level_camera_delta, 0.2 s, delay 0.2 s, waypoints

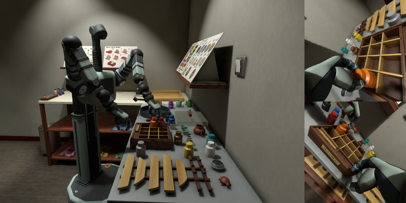R -155 375 892, -2 100 0, 100 2 -3, 29, tips 12 18 104, 20 60 105, 5 60 105, -8 34 55. L 19 376 1060, 2 100 -2, -79 3 61, 25, tips 13 -18 104, 19 -56 106, 6 -56 106, -8 -36 47. Base. Camera 1282, 0 25 97, 100 -1 0

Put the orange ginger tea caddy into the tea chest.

R500500500500500500501t500500500i500500500m500500500r500500499 L500525500500500500486t501485497i500508498m499508497r500500500 B500500499
